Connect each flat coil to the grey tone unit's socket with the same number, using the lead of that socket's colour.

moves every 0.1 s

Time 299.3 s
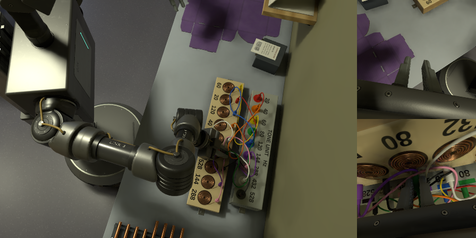C569 R548771318571567481526500597013e498682285 L503734463541579455416513447023e428680536

R500496501
R500498501
hold
R500499501
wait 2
R500496501
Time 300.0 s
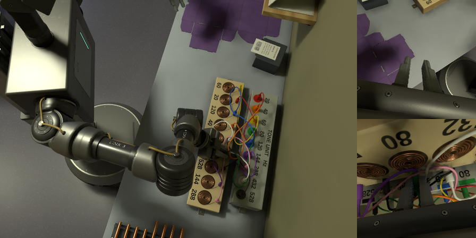C569 R548771318571567481526500597013e498682285 L503734463541579455416513447023e428680536

R500494501500500499500
R500496501
R500498501
R500499501
hold
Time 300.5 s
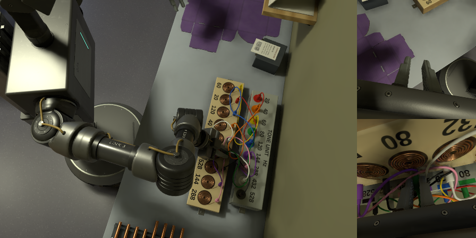C569 R548771318571567480526500597013e498682285 L503734463541579455416513447023e428680536

hold
R500495501
R500492501
R500495501
R500498501
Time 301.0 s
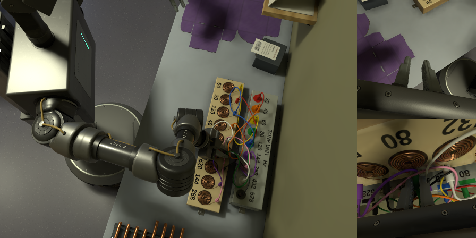C569 R548771318571568481526500597013e498682285 L503734463541579455416512447023e428680536

R500499501
hold
hold
R500495501
R500491501
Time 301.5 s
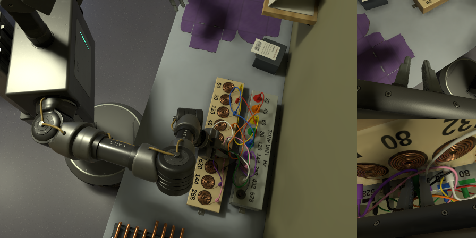C569 R548771318571568480526500597013e498682285 L503734463541579455416512447023e428680536

R500494501
R500498501
R500499501
hold
hold
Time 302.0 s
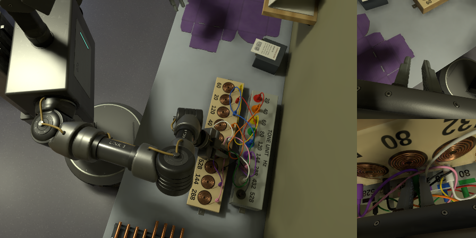C569 R548771318571567480526500596013e498683285 L503734463541579455416513447023e428680536

R500499501500499499510
hold
hold
R499501500500500500500
R498501500
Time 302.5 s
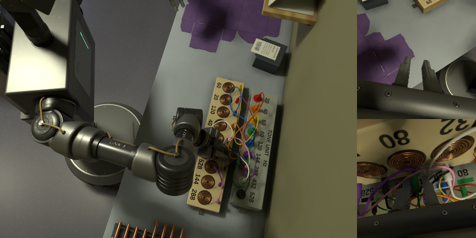C569 R548771318572567481526500597023e498683285 L503734463541579455416513447023e428680536

R490498501
R482496501
R481498491
R486503480
R493509481
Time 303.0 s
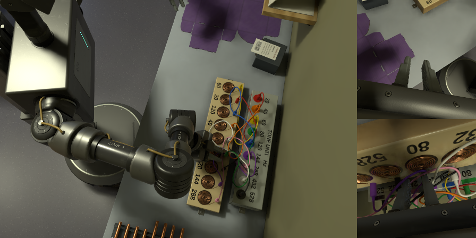C569 R541771314572567481526500597023e497682283 L503734463541579455416512447023e428680536

R498512492
R502508505
R504503514
R504501519
R505501519
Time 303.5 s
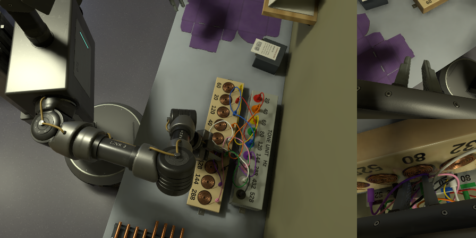C569 R542773318572567481526500597022e498685285 L503734463541579455416513447023e428680536

R504499514
R502495508
R501490502
R503487496e496487494
R510494493
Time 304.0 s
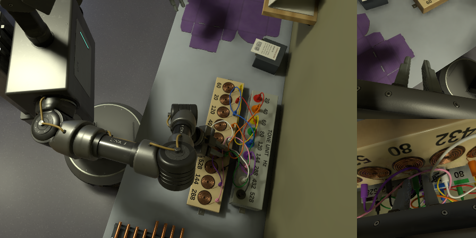C569 R544769320572567481526500597023e499682288 L503734463541579455416513447023e428680536

R515504492
R512507494
R506503498
hold
hold
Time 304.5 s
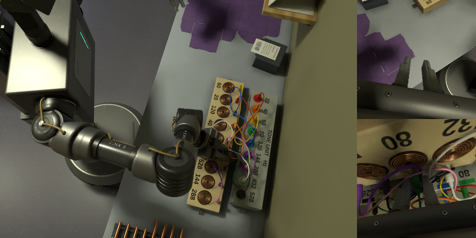C569 R547771318572567481526500597023e498683285 L503734463541579455416513447023e428680536

hold
hold
R500501499500500500478
hold
R500500500
